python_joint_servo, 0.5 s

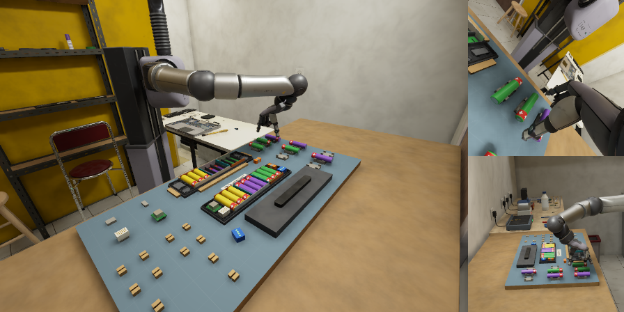R joints 86 47 90 65 -59 -106 -118, 485 -225 70, 0 0 -100, -77 64 1, 54, tips 12 -6 105, 13 84 105, 5 37 62, -8 34 55. Torso joints 755. Base. Camera 420 -1004 350, -8 90 -44, 100 7 -4
arm.servo_j([1.507, 0.814, 1.571, 1.140, -1.028, -1.845, -2.062])
arm.gripper.move(0.054)
arm.move_thumb(0.012, -0.006, 0.105)
arm.move_index(0.013, 0.084, 0.105)
arm.move_middle(0.005, 0.037, 0.062)
arm.move_ring(-0.008, 0.034, 0.055)
torso.move(0.755)
base.move(0.000, 0.000, 0.000)

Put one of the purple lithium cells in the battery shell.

arm.servo_j([1.514, 0.674, 1.560, 0.998, -1.023, -1.836, -2.069])
arm.move_thumb(0.013, -0.005, 0.105)
arm.move_index(0.013, 0.084, 0.106)
